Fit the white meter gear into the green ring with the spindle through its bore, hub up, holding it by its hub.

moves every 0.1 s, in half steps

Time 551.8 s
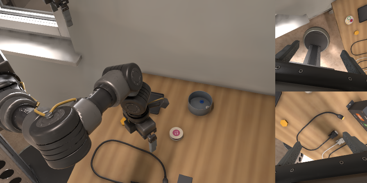C551 R485715374500600500559500419110e449628326 L415670480500600500559500419110e349588503

hold
hold
R506500503503500497500
R514500506506498494500
R525502509510496490500
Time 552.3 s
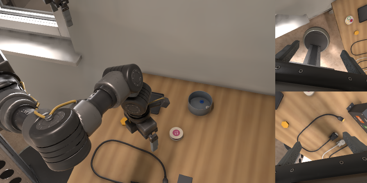C551 R487715374502600503560501420110e449629326 L415670480500600500559500419110e349588503

R535502511514496486500
R545502515517496483500
R555500519522496479500e499554465
R566498522525496474500e499568462
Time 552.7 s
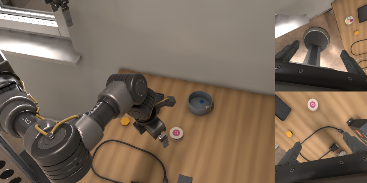C551 R495715377512598514562503422110e449636320 L415670480500600500559500419110e349588503

R575498523527496471500e498578460
R583494523527498468500e499582465
R589490523529500464500e501592469
R594488523529504461500e503604475 L499500501
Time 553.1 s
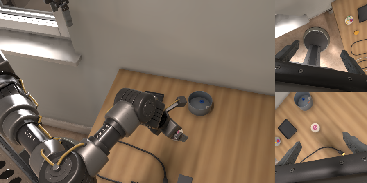C551 R513714382535587535564505424110e449652313 L415670480500600500559500419110e349588503

R599486522528506460500e506618480
R603486520526510458500e513626496
R606486520525512459500e517628509 L500500500
R604490519525516462500e518630522
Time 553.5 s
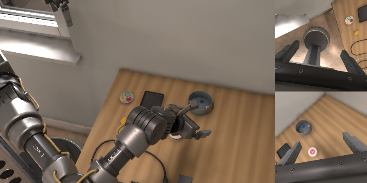C551 R531712385556570545561502421110e450675312 L415670480500600500559500419110e349588503

R603490523522520465500e523630539
R597500526519522471500e529628559
R591506534516524473500e531628578
R583514543513524479500e532616591
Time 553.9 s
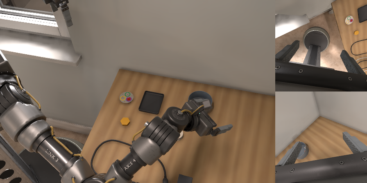C551 R552712392576549543548502413110e456700322 L415670480500600500559500419110e349588503

R574520554510524487500e535602605
R564524569509522495500e536588621
R551526587506520500500e534576634
R538528605501516504500e531562642
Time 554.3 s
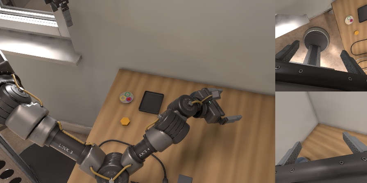C551 R563716404582545536537506407110e463718345 L415670480500600500559500419110e349588503

R525526618498512510500e527546646
R512522630498508513500e521530649
R497516639497504517500e516518649
R486512638497502520500e510506646
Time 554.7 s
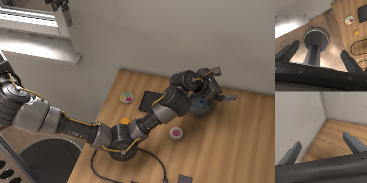C551 R566722432579554530531507405110e467725375 L415670480500600500559500419110e349588503

R482514623497508525500e506492639
R483524586495520535500e502480623
R484538532493532545500e504470593
R482548490492540549500e506470564
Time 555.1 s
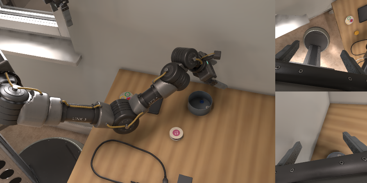C551 R563727446566573517514510402110e468721399 L415670480500600500559500419110e349588503

R475550466492542549500e508472543
R467544463493540545500e506476530
R461536465494536542500
R461530474495530538500
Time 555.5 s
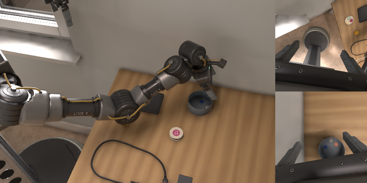C551 R556736439542591499486506401110e469716406 L415670480500600500559500419110e349588503

R462524481495524532500
R468516487497518525500
R475510491498514518500
R485504495500508511500
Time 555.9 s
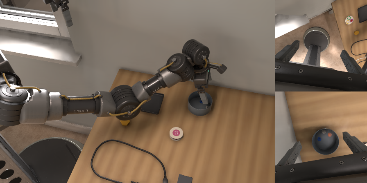C551 R550739437526596494474501404110e470713409 L415670480500600500559500419110e349588503

R493502498500504506500
hold
hold
R500510497500500500460
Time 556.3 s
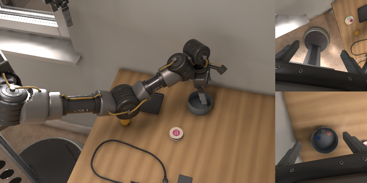C551 R550739437525597493473500404110e470712409 L415670480500600500559500419110e349588503

R501520496500500500460
R503528494500500500460
R506526494500502500460
R504526496500502500460
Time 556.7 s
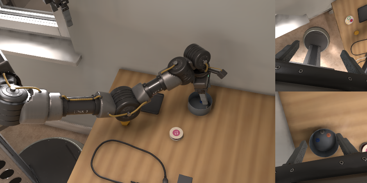C551 R551745436525597493472500404071e470714408 L415670480500600500559500419110e349588503

R504526496500502500460
R503524497500502500460
R501516496500502500463
R500508497
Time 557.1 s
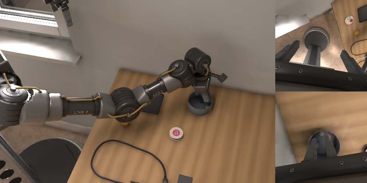C551 R551749435524597493471500404021e470715408 L415670480500600500559500419110e349588503

hold
hold
R501512501
R501528501
R503548500
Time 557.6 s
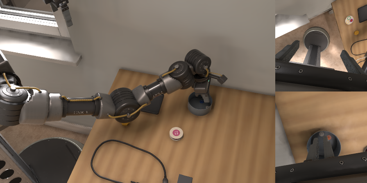C551 R551751435524597493471500404013e469715407 L415670480500600500559500419110e349588503

R506556500
R506552497
R506540497
R504526499
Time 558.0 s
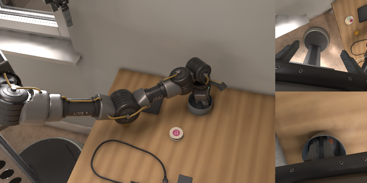C551 R553762435524597493471500404013e469717407 L415670480500600500559500419110e349588503

R503516500
hold
R500502500
hold
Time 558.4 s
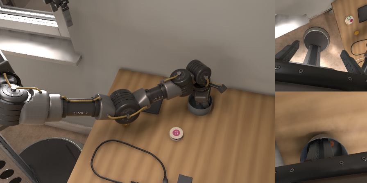C551 R553764435524597493471500404013e469716407 L415670480500600500559500419110e349588503

R500500500500500500497
R500500500500500500497
R500500500500500500497
hold
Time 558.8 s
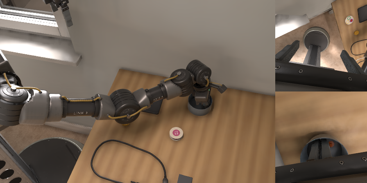C551 R553764435524597493471500404005e469716407 L415670480500600500559500419110e349588503

R500500500500500500497
hold
hold
R499500501500500500506
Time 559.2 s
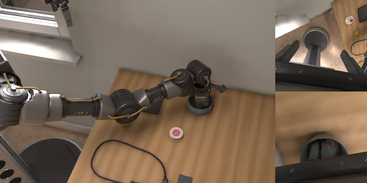C551 R553764435524597493471500404005e469716407 L415670480500600500559500419110e349588503

hold
hold
hold
hold
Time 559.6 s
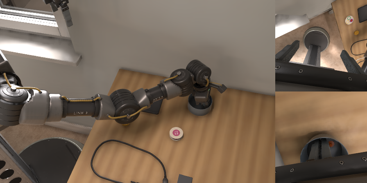C551 R553764435524597493471500404005e469716407 L415670480500600500559500419110e349588503

hold
R500494500 L500496500
R500482500e496488504 L500482500e500482500
R500464500e496470504 L500464500e500464500
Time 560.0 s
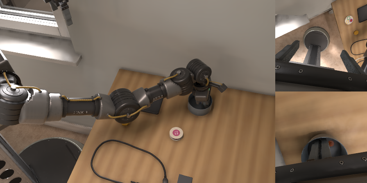C551 R553762435524597493471500404005e469716407 L415668480500600500559500419110e349587503

R499450499e499456501 L497450500e499452499
R499442499e500454497 L497446500e497452497
R499448499e499458499 L499450499e497454497
R500458500e500458500 L500458500e501456501
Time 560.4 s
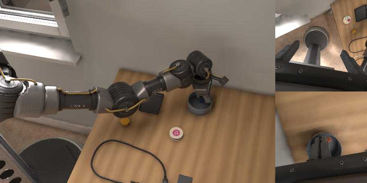C551 R553751435524597493471500404005e469707408 L415657480500600500559500419110e348577502

R500474500e497462500 L501472501e506462506
hold
hold
R500502500
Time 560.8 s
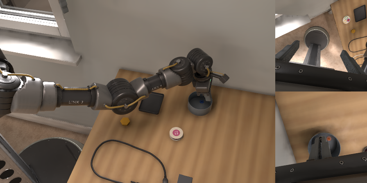C551 R553749435524597493471500404005e468702408 L415655480500600500559500419110e349573503

hold
hold
hold
hold
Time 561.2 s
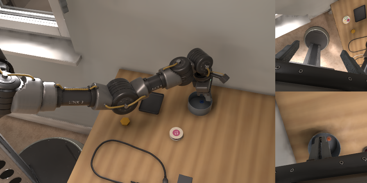C551 R553749435524597493471500404005e468702408 L415655480500600500559500419110e349573503

Re506492486
Re512486483
Re514480483
Re514476489 L499500499
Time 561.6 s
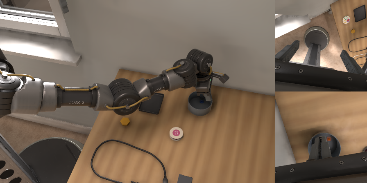C551 R553749435525597492471500404005e470700405 L415655480500600500559500419110e349573503

Re517468489
Re517464489
Re519458493
Re520452498
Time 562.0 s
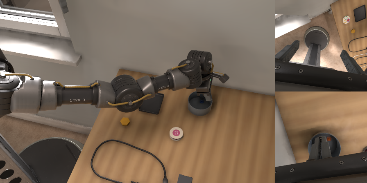C551 R553749435525597492471500404005e474693404 L415655480500600500559500419110e349573503

R500498500500498500500e520446500
Re517448503
R500498500e514446509
Re510446519
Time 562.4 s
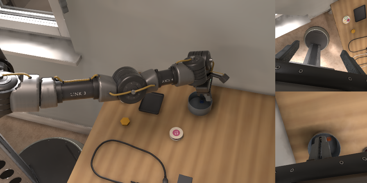C551 R553749435525597492472500404005e477683404 L415655480500600500559500419110e349573503

Re507446524
Re504444533
R499498501e499446540
R490496504501496499500
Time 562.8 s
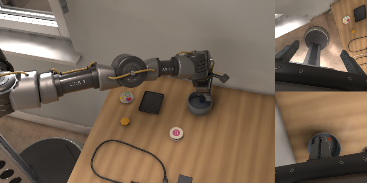C551 R553749435525597493472500404005e478672410 L415655480500600500559500419110e349573503

R477496508501490499500
R457498510500482500500
R439504514500476503500
R428506514499474504500
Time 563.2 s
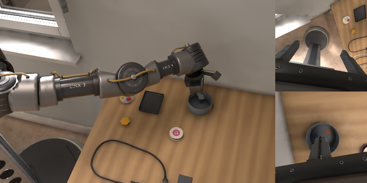C551 R544749437526596496484500401005e479677404 L415655480500600500559500419110e349573503

R428500517500472500500e507526432
R423498521500472500500e510494435
R410502522500470503500e511480442
R399504525500466503500e508484448
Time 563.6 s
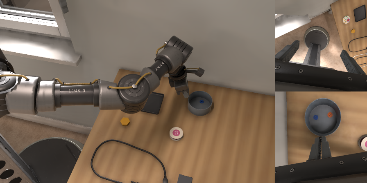C551 R528749441527596501504500400005e480679391 L415655480500600500559500419110e349573503

R392502529500460503500e505486453
R386502529500458503500e505480465
R386500532501458501500e505474476
R386500532501460501500e506464489
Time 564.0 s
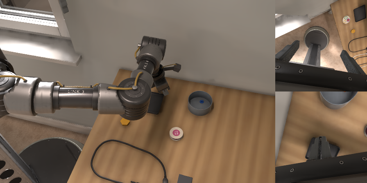C551 R509750446525597507528499404005e481675383 L415655480500600500559500419110e349573503

R383500535501460501500e506460506
R385500533501458501500e505452517
R388500533501460501500e504452530
R388500533501462501500e501460541
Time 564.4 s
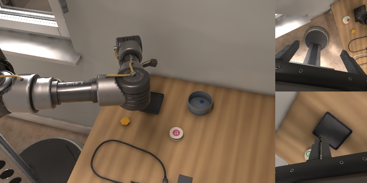C551 R484750452522597514555499416005e482666386 L415655480500600500559500419110e349573503

R392500532501468501500e499478545
R410498525501480501500e496486545
R435498519501490501500e495486541
R460498511e495486530
